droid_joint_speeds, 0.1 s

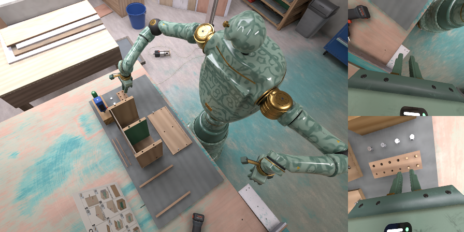R joints 64 67 -87 83 91 -59 38, 480 -461 96, 25 1 -97, -1 -100 -1, 20. L joints 92 103 -81 139 134 -115 8, 250 407 321, 0 0 -100, -91 -41 0, 18. Torso joints 420. Base. Camera 651 315 1183, -28 -35 -89, -83 56 4

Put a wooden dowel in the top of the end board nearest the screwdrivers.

[-0.02, -0.03, 0.01, -0.09, 0.03, 0.03, -0.08, 0.82, 0.00, 0.00, 0.00, 0.00, 0.00, 0.00, 0.00, 0.84, 0.000, 0.000, 0.000, 0.00]
